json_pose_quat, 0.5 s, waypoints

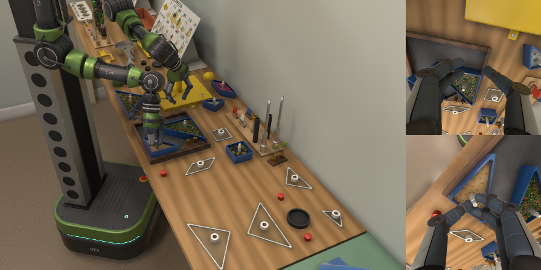R 389 -249 868, 4 16 -99, 3 99 16, 0, tips 0 -9 145, 12 11 147, -12 1 144. L 409 -12 911, -3 -2 -100, 75 66 -3, 32, tips 0 25 145, 12 -24 147, -12 -24 146. Base. Camera 769 -1292 1774, -16 77 -62, 98 20 0
{"right": {"position": [0.389, -0.249, 0.868], "rotation": [0.021, 0.014, 0.996, 0.080], "gripper": 0.000, "thumb": [0.000, -0.009, 0.145], "index": [0.012, 0.011, 0.147], "middle": [-0.012, 0.001, 0.144]}, "left": {"position": [0.409, -0.012, 0.911], "rotation": [0.008, -0.415, -0.910, 0.015], "gripper": 0.032, "thumb": [0.000, 0.025, 0.145], "index": [0.012, -0.024, 0.147], "middle": [-0.012, -0.024, 0.146]}, "base": [0.000, 0.000, 0.000]}

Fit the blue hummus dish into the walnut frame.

{"right": {"position": [0.388, -0.250, 0.861], "rotation": [0.021, 0.014, 0.997, 0.080], "thumb": [0.000, -0.008, 0.145], "index": [0.012, 0.010, 0.147], "middle": [-0.012, -0.001, 0.143]}, "left": {"gripper": 0.026, "thumb": [0.000, 0.020, 0.144], "index": [0.012, -0.019, 0.146], "middle": [-0.012, -0.020, 0.145]}}
